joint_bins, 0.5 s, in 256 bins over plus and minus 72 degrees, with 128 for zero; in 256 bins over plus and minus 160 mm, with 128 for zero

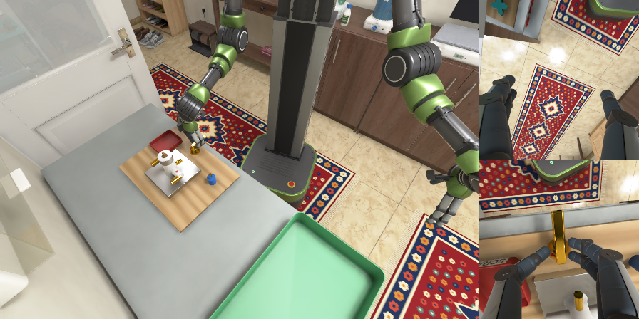R joints 3 2 80 -32 -92 -72, 453 -283 54, 3 10 -99, 33 94 11, 27, tips 0 -22 145, 12 22 147, -12 21 147. L joints 41 33 50 -27 -112 -45, 442 594 140, 0 0 -100, -100 0 0, 126, tips 0 75 145, 12 -74 147, -12 -74 147. Torso joints 773. Base. Camera 973 209 828, -53 -28 -80, -41 91 -5

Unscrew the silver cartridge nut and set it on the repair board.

128 129 139 126 118 122 114 128 115 128 128 140 128 128 140 128 128 128 128 128 128 128 255 128 128 128 128 128 128 128 128 128 128 128 128 128
